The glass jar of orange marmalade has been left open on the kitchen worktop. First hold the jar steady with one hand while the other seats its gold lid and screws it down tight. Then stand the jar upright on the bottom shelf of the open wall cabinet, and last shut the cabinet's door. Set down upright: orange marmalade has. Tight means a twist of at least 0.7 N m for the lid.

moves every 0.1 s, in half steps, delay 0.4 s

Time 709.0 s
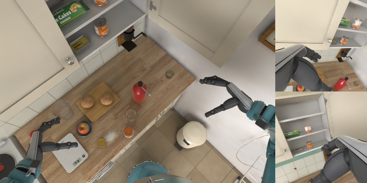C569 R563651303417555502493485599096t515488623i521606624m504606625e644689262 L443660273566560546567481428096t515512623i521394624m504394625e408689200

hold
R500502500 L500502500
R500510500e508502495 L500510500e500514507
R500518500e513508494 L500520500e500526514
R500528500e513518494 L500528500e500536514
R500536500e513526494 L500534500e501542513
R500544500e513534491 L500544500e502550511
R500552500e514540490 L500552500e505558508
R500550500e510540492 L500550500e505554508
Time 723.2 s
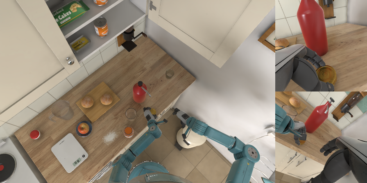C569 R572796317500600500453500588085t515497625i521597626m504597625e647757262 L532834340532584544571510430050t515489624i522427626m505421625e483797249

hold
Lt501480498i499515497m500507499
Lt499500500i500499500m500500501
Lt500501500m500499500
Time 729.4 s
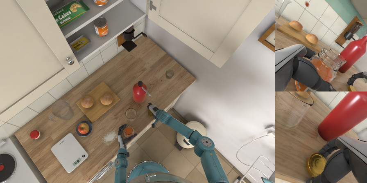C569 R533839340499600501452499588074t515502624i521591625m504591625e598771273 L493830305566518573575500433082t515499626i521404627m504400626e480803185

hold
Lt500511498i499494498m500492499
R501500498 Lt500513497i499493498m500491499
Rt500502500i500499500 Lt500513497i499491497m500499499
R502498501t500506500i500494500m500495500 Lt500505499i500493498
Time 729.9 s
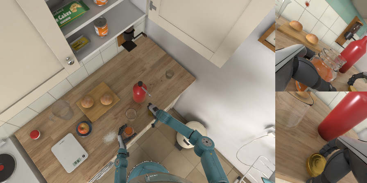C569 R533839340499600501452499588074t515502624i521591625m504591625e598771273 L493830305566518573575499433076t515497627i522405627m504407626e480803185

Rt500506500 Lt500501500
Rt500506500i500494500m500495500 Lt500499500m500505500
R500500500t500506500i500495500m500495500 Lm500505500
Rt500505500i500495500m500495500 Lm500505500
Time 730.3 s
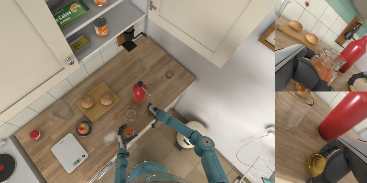C569 R533839340499600501452499588073t515503624i521591625m504591625e598771273 L493830305566518573574500433093t515510624i521401626m504402625e480803185

Rt500505500i500495500m500495500 Lm500505500
Rt500499500i500500501m500495500 Lm500505500
Rm500495500 Lm500505500
Rt500508500i500495500m500498500 Lm500505500
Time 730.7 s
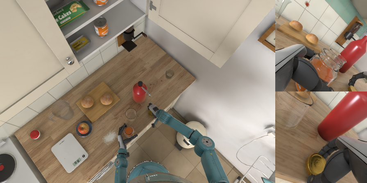C569 R533839340500600501452499588059t515510624i521584625m504584625e598771273 L493830305566518573575500433092t515509624i521396625m504408625e480803185

Rt501524497i500485498m500495499 Lm500505500
Rt502537492i499478495m500491497 Lm500505500
Rt503538491i499476495m500488497 Lt500496501i500501500m501500500
Rt503538490i499474495m500487497 Lt500481503i500510503m500504499
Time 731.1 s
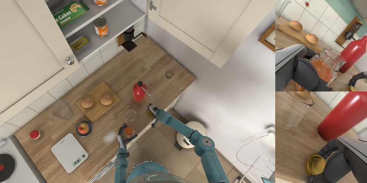C569 R533839340499600501452499588058t515509624i521583626m504580625e598771273 L493830305566518573575500433089t515509624i521396625m504414625e480803185

Lt501467502i500519504m500509498
Rm501487497 Lt501461499i500522503m500512497
Li500517501m500512497
Lt501471497i499518501m500514497
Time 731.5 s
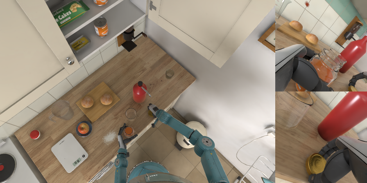C569 R533839340500600501452499588053t515513624i521581625m504580625e598771273 L493830305566518573575500433085t515507624i521398626m504417625e480803185

hold
hold
Lt501469497m501511498
hold
R500498500 L500498500
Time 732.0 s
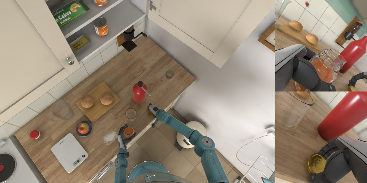C569 R533839340500600501452499588053t515513624i522581626m504580625e598771273 L493830305566517573575500433064t515493626i521409628m504420625e480803185

R500488500e498476506 L500488500e493490500
R500472500e499450509 L500470500e488474500
R500454500e499434509 L500452500e486460500
R501446498e499430509 L501442498t504469497i500514500e485456498
R501448498e498434506 L501446498e488456497
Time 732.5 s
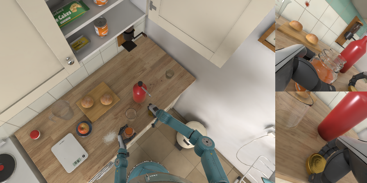C569 R533839340499600500452499588053t515513624i522581626m504580625e598771273 L493830305566518573575499433063t515494625i520410628m505421625e480803185

R500456500e493440503 L500454500e491458499
R500460500e492444502 L500458500t505469497e494458501
R500468500e487448499 L500466500e495460504
R501484498e487464499 L500482500e495472504
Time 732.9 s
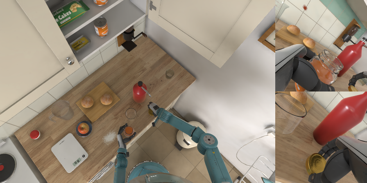C569 R533829340500600501452499588053t515513624i522581626m504580625e598758275 L493820305566517573575500433063t513494625i521410628m504421625e477796185

Rt504537490 Le496490502
hold
hold
hold
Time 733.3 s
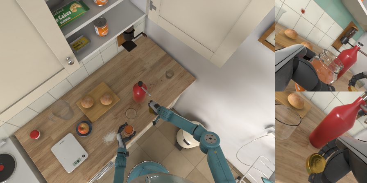C569 R533821340500600501452499588053t515513624i522581626m504580625e597746275 L493812305566517573575500433063t514494625i521411628m504422625e476787185

R500498500 Lt505469497i499513500m500510497
R504490493500498500500 L513496499500504500500
R517470477500492500500 L541492495500514500500
R533448459498484499500 L571486493500524500500
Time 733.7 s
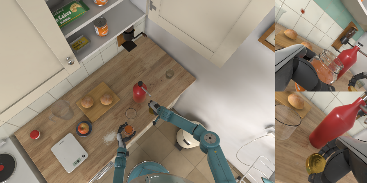C569 R533821340499600500452499588053t515513624i522581626m504580625e596744275 L493812305566517573575500433063t514494625i521411628m504422625e475786185

R543432447498478499500 L594484491500532500500
R547424440498476499500 L604482490500534500500
R547422437498476499500 L605482491499536502500
R547420437498474499500 L608482490499538502500
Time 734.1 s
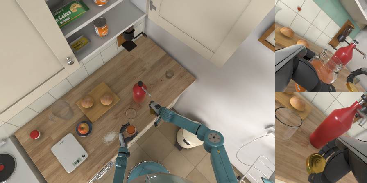C569 R535817337500600501448499586053t515513624i522581626m504580625e601743276 L499811304570517569570500429063t515494625i520411628m504422625e474786185

R547420437497474501500 L608482490500538500500
R547422437497474501500 L605482491500536500500
R547422437498474499500 L600482492500534500500
R542428441498476499500 L592484492499532502500
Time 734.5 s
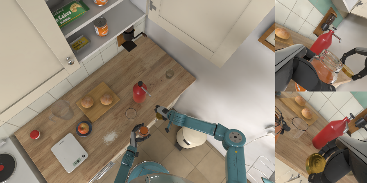C569 R545801325500600501435500576053t515513624i522581626m504580625e621733276 L521808302585518549550500414063t515494625i520411628m504422625e468786191

R531440447497480501500 L580486494499528502500
R517456451497482501500 L559490497500522500500
R498474458498488499500 L530494498
R484494466498492499500 L507496500
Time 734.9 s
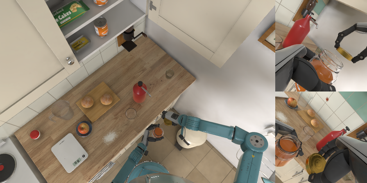C569 R555785312500600501422500562053t515513624i522581626m504580625e638721271 L544805299595517527527500404063t515494625i520411628m504422625e464788203

R472510473
R466518479
R469518482
R477514488
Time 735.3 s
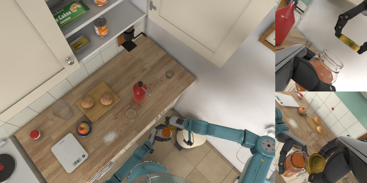C569 R557777302500600500416500554053t515513624i522581626m504580625e645715267 L554803298597517515515500401063t516494625i520411628m504422625e463787214

R488508493
hold
Lt503468498i500512501
hold
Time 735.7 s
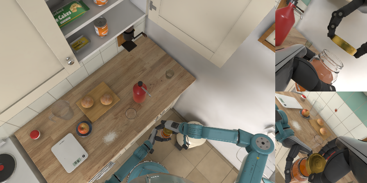C569 R551781298500600500415500553053t515513624i522581626m504580625e642718269 L554803298597517515515500401063t516494625i520411628m504422625e463787214

hold
R502506497
R503514492502500501500
R503516492
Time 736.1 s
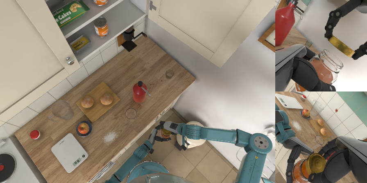C569 R550781298500600500415500553053t515513624i522581626m504580625e641719270 L554803298597517515515500401063t515494625i520411628m504422625e463787214

R502516497
R501512498
R500508500
hold
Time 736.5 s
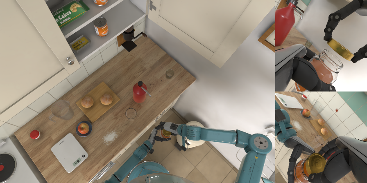C569 R550783297500600500415500553053t515513624i522581626m504580625e641720270 L554803298597517515515500401063t515494625i520410628m504421625e463787214

R500502500
hold
hold
hold
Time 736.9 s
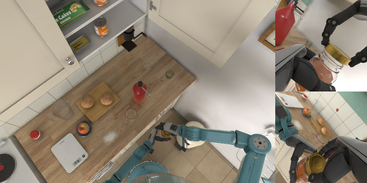C569 R551785297500600500415500553053t515513624i522581626m504580625e641721269 L554803298597517515515500401063t515494625i520410628m504421625e463787214

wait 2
R500502500i497473494m502486497
R500506500
R500508500
R499506497
R499506497i500474495
R500508500
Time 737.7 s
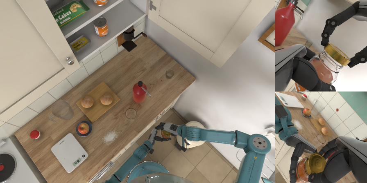C569 R551786297500600500415500553053t515513624i520581625m504580625e641722269 L554803298597517515515500401063t515494625i520410628m504421625e463787214

R500510500
R500508500
R500500500 L500498500
hold
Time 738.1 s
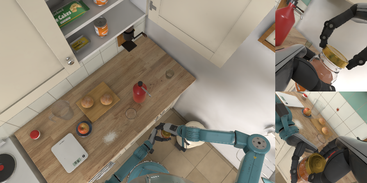C569 R551788297500600500415500553053t516513624i520581625m505580625e641723269 L554803298597518515515500401063t515493625i520410628m504421625e463787214

Lt506469497i500512500
hold
hold
hold
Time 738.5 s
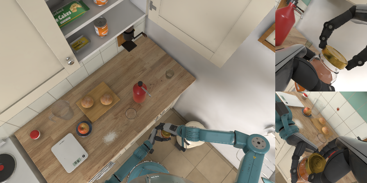C569 R551788297500600500415500553053t516513624i520581625m505580625e641723269 L554804298597517515515500401063t514493625i520410628m504421625e463787214

hold
R501500498
R503498499500500504500
R504498500
hold
R500502500
R500504500
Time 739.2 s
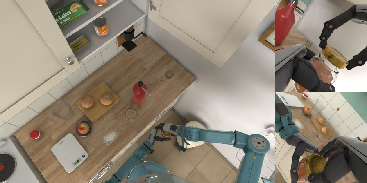C569 R551788297500600500415499553053t516513624i520581625m505580625e641723269 L554804298597517515515500401063t515493625i520409628m504421625e463787214

R500504500
R500504500
R498506499
R498506499
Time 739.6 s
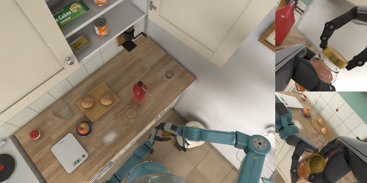C569 R551788297498600500415498553053t516513624i520581625m505580625e642723268 L554803298597517515515500401063t515493625i520409628m504421625e463787214

R500506500 Li500512501m500510498
R501506498t502538490i500474495
hold
hold
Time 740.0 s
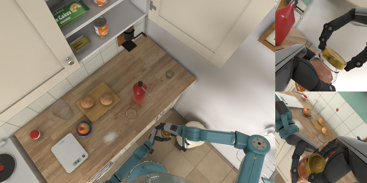C569 R551789297498600500415498553053t516513624i520582625m505580625e642724269 L554803298597517515515500401063t515493625i520409628m504421625e463787214

R501502498500504500500
R502504497497526501500
R502504497497554501500
R502504497498582499500
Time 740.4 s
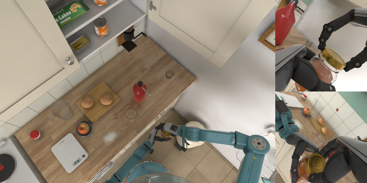C569 R551790297498600501415498553053t516513624i521581625m505580625e642725268 L554804298597517515515500401063t515493625i520409628m504421625e463787214

R499504497498600499500
R499504497497608501500
R499502497496610500500e411540529
R499504494496610500500e397506539
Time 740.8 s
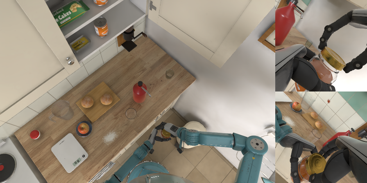C569 R551790297497600500432498573053t513513624i522581625m505580625e642728268 L554804298597517515515500401063t515493625i520409628m504421625e463787214

R499504494497610498500t506537490m499486497e391470545
R499504494497610498500e393456539
R499502494497610498500e395452528
R498502496496610500500e406454518
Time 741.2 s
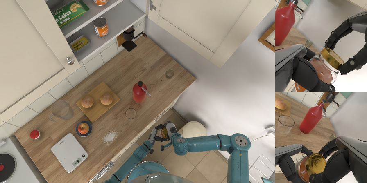C569 R551790296496600500502500600053t513513624i522581625m506581625e629738272 L554804298597517515515500401063t515493625i520409628m504421625e463787214

R498502496496610500500e417450511
R498502496496610500500e430456506
R497500498496610500500 Lt508468498i500511501
R497502498496610500500
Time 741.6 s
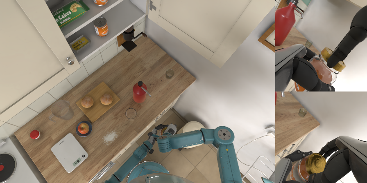C569 R551790296497600501572502569053t515513624i521582625m504580625e607730280 L554804298597517515515500401063t513493625i520410628m504421625e463787214

R497502498497608501500
R497504498497608501500
R497504498496608502500
R498504499496608502500e515502502
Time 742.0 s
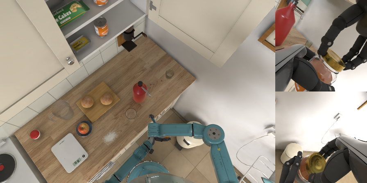C569 R551790296498600501600502496053t515513624i521582625m504580625e593723281 L554804298597517515515500401063t514493625i520409628m504421625e463788214

R497504501497606501500e527476505
R499502502497596501500
R499502502497580501500
R500502500497566501500
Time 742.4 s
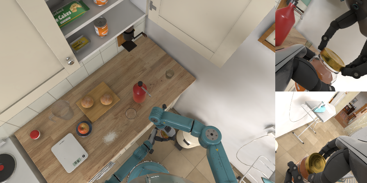C569 R550790296497600500568502427052t516513624i521581625m504579625e591729280 L554804298597517515515501401063t514494625i520409628m504421625e463788214

R500502500499558502500
R498504499499548502500
R498504499499542502500
R498502499499538502500
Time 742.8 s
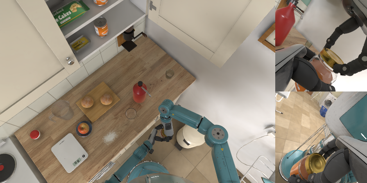C569 R550790296498600500510500401052t516513624i521581625m504579625e598727281 L554804298597517515515500401063t515494625i520409628m504421625e463787214

R500502500499534502500
R500502500499532502500
R500502500499532502500t510538490
R497502501499532502500
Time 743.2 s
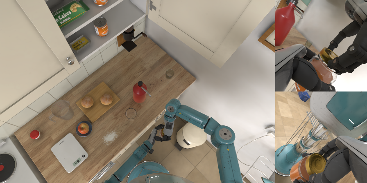C569 R550790296498600500476500403052t513513624i522581626m504580625e607728280 L554804298598517514514500401063t515494625i520409628m504421625e462787214

R497502501500530500500 Lt508468497i500511501
R498502499500524500500t514538490
R500502500500518500500
R500502500501514503500t517538490i496476495
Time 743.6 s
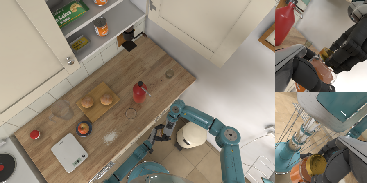C569 R550790296498600500456499410052t508513624i523580626m505580625e613729279 L554804298598517514514500401063t515493625i520409628m504421626e462787215

R500502500501514503500
R500502500500514500500t519538490i496475495
R500500500500500500500 L500498500500500500500
Rt520538489
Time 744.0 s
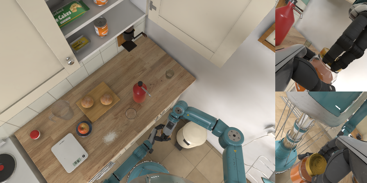C569 R550790296498600500444499417051t507514623i523580626m505580625e617729278 L554804298598517513513500401063t515493625i520409628m504421626e461787216

hold
hold
hold
R501500498500512500500t518539489
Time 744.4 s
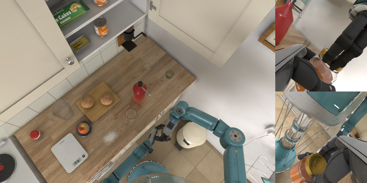C569 R550790296497600500444498417051t510513624i521580626m505579625e618729278 L554803297598517511511501401063t515493625i520409628m504421626e460787217

R500500500500518500500
R500500500500516500500
hold
hold
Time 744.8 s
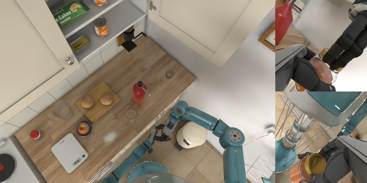C569 R550790296497600500444498417051t511513624i521580626m505579625e618729278 L554804297598517511511500401063t515493625i521409628m504421626e460786217

Rt519539488
hold
Rt511521497i498487498m500494499
Rt499500500i500499500m500500501
Rt499499500i500501500m500501500
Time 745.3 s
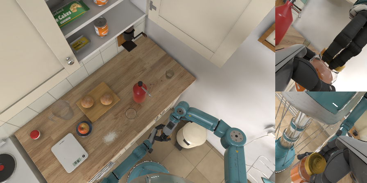C569 R550790296497600500439499421051t512513624i521580626m505579625e619729278 L554804297598517511511501401063t515493625i521409628m504421626e460786218

Rt501499500i500502500m500502500
Rt502500500i500503500m500502500
Rt502499500i500503500m500503500 Lt504468497m500510497
Rt503492500i500508500m500508500
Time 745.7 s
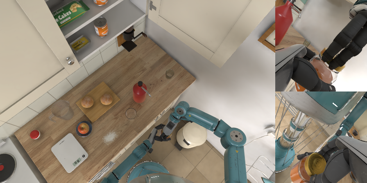C569 R550790297497600500439498421054t510511624i522581626m505580626e619729278 L554804298598517511511501401063t516493625i521409628m504421626e460786218

Rt505492500
Rt504495500i500503500m500504500
Rt502500500
R500494500t500502501
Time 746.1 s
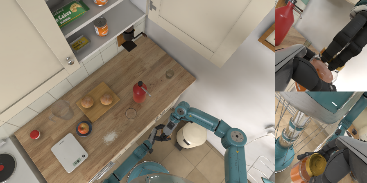C569 R550790296497600500437499422060t511509624i522584626m505583626e620730278 L554803298598517513513500401063t517493626i520409628m504421625e461787216

R500484500
R500468500t500502500 Lt503468497
R500454500
R500460500
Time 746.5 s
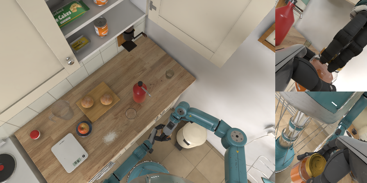C569 R550790296497600500437499422071t515503624i522589626m505588626e620730277 L554804298598517513513500401063t517493626i520409628m504421625e461787216

R500480500
hold
hold
hold
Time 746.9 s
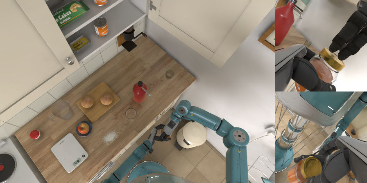C569 R550783297497600500437499422068t515505624i522589626m505588626e621726278 L554804298598517513513500401063t516493625i520409628m504421625e461787216

R513494491496508507500m499501500
R525490483490516515500t500499500 Lt503468497i501511501
R537486479489522521500m500501500
R542484479486526522500i499501500m500501500 L499494502
R542482482486528522500t500499500 L481476514500492500500
